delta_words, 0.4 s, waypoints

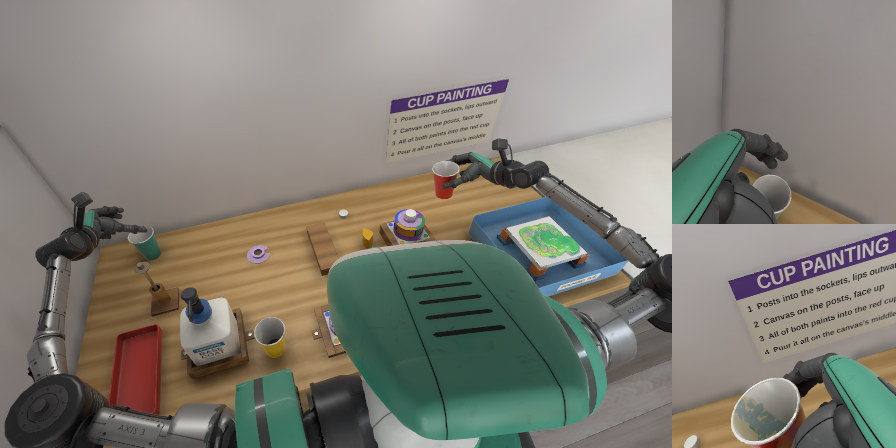R 291 635 783, -77 63 15, 17 -2 99, 53, tips 15 11 124, 24 80 126, 6 78 125, -10 43 55, -22 42 51. L -545 639 636, 43 65 63, 82 1 -57, 87, tips 15 5 124, 24 -98 126, 7 -98 125, -10 -41 66, -22 -39 60. Base. Camera 848, -2 72 69, 100 3 0

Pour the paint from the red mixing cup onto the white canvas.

R left 100 up 1 away 3 ccw 5 tipleft 1 close 15t500508500i499496499m500496499r500500500l500500500 L right 0 tipleft 1 open 1t500500500i500501500m500500500r500500499l500500500 B499499500
